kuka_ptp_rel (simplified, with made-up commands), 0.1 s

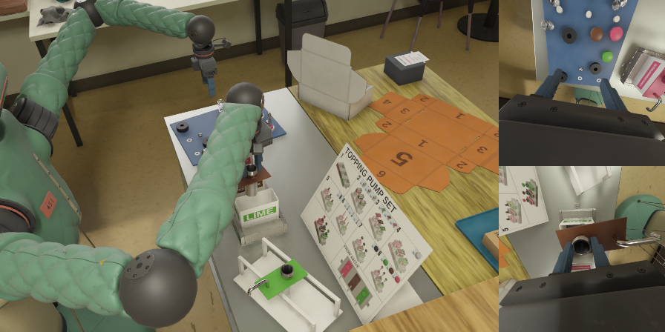R joints 117 37 -101 109 -68 89 -40, 691 -80 261, 0 -1 -100, -94 -35 0, 33. L joints 130 72 -118 119 105 -92 55, 624 423 203, 0 0 -100, 17 -98 0, 72. Torso joints 520. Camera 597 -959 1082, 8 73 -68, 99 -16 -6

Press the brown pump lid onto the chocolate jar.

R: PTP_REL {A1 -0.19, A2 -2.40, A3 -0.13, A4 -1.21, A5 0.41, A6 -0.57, A7 2.93}
R: GRIP(26.8)
L: PTP_REL {A1 -0.06, A2 0.01, A3 -0.04, A4 0.04, A5 -0.07, A6 0.08, A7 0.02}
SET_torso({t1 1.1})
